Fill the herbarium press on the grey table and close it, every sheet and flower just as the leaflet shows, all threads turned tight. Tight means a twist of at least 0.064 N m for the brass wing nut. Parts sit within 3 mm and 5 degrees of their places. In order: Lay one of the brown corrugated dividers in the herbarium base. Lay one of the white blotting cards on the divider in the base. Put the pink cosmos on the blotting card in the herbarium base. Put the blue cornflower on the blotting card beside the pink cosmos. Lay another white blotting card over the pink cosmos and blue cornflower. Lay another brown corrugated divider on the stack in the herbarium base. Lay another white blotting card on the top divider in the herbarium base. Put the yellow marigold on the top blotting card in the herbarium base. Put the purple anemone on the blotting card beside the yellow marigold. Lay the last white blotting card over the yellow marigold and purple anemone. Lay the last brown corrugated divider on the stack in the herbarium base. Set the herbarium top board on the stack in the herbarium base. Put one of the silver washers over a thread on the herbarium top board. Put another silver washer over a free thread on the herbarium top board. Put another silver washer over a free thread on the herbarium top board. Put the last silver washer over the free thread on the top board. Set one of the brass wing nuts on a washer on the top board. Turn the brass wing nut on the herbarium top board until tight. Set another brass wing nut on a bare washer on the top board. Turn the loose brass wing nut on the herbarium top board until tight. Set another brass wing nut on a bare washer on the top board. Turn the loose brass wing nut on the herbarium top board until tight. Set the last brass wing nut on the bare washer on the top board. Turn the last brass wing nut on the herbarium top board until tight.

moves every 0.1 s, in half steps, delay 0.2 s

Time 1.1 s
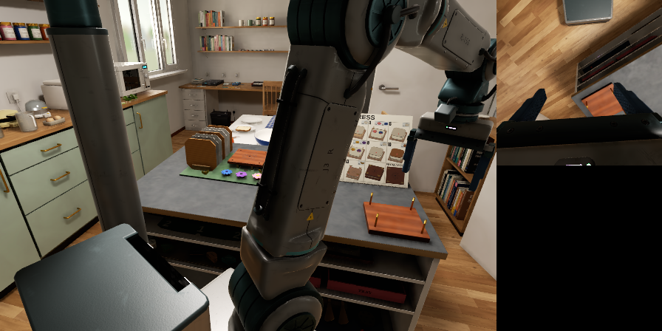C525 R599569378500600500428500569110e526496332

hold
B500500502
B499500508
B498500518
B497500528
R498500501 B496500537
B495500544
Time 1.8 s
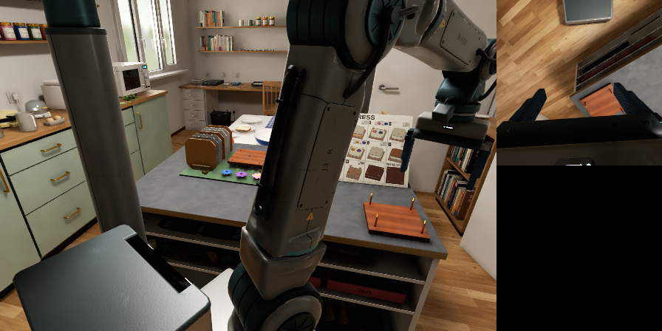C525 R597569381500600500426500567110e524496333

B495500552
B494500558
R498500501 B493500565
B492499571
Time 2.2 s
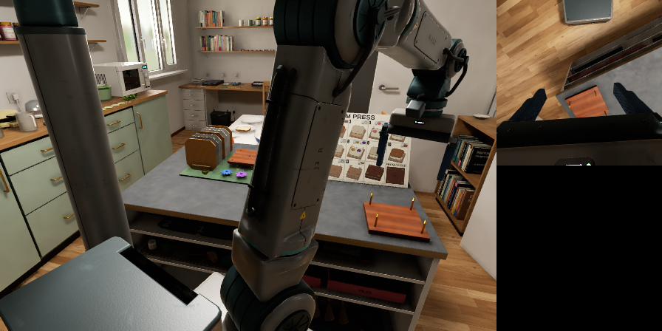C525 R586569392500600500418500557110e520496335

B492499577
B492499580
B492499583
B491499586
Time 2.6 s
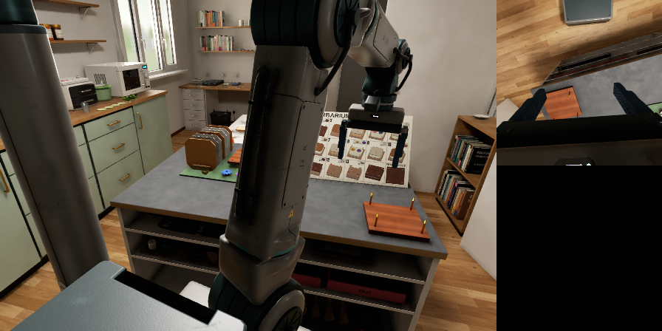C525 R566569405500600500408500539110e513496336

B490499588
B490499589
R500498500 B491499589
B491499587
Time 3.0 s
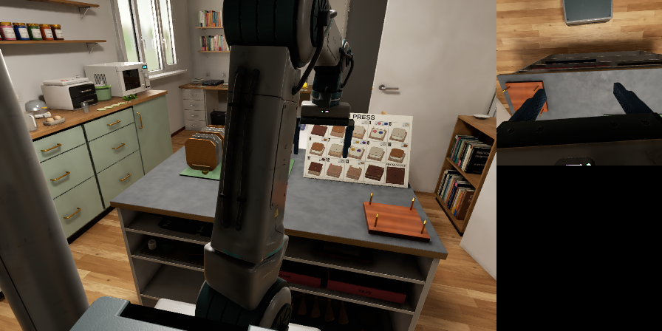C525 R539569416500600500401500515110e505496336

B491499585
B491499581
B492499578
B493499572
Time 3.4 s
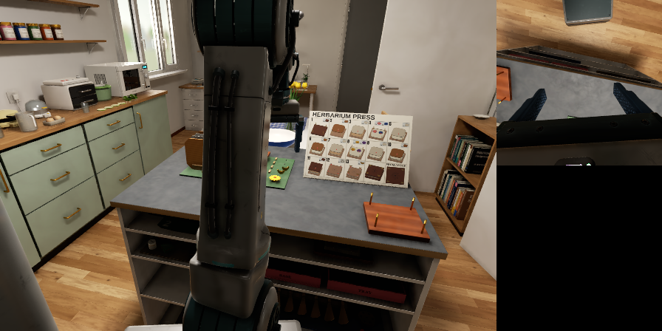C525 R511569419500600500400500491110e497496333

B493499567
B494499561
B494499554
R503500500 B495499546
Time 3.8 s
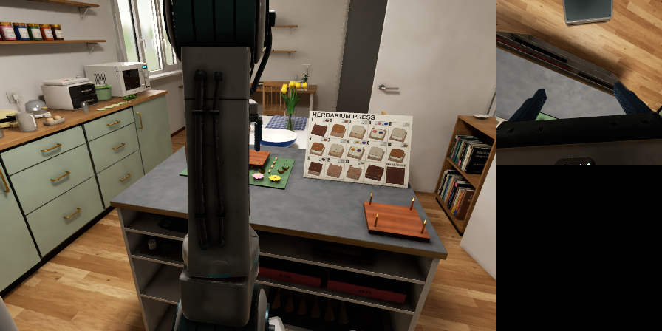C525 R489569418500600500404500473110e492496331

B496499538
B497499529
B498499521
B499499512
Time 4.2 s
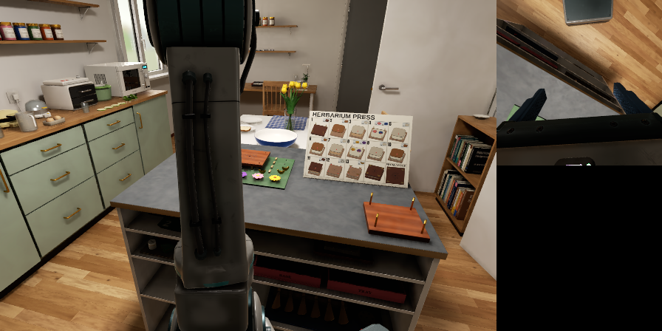C525 R473569413500600500409500459110e488496328

R503500500 B501499506
B506500506
B514500514
B522500525
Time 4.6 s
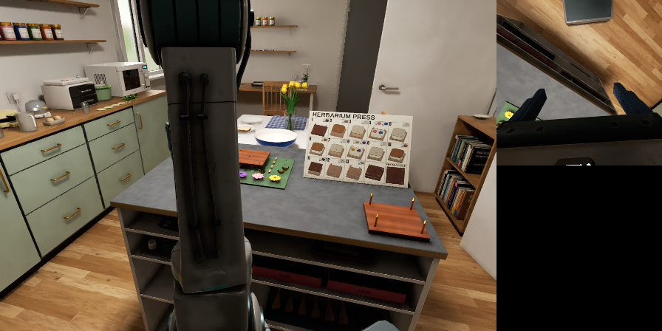C525 R469569412500600500410500456110e487496328

R497502502 B531501536
B538501545
R496500501 B546502552
B552503558
